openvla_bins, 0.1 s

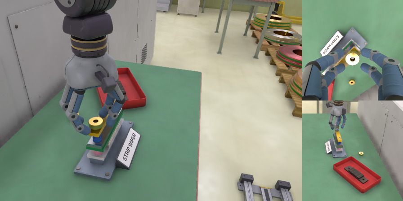R -118 40 494, -7 84 54, -83 25 -50, 34, tips 18 -25 147, 18 25 146, -18 25 146, -18 -25 147. Base. Camera 433, 6 -84 -54

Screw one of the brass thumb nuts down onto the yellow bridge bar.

128 128 128 132 93 106 68 128 128 128 128 128 128 128 128 128 128 128 128 128 128 128
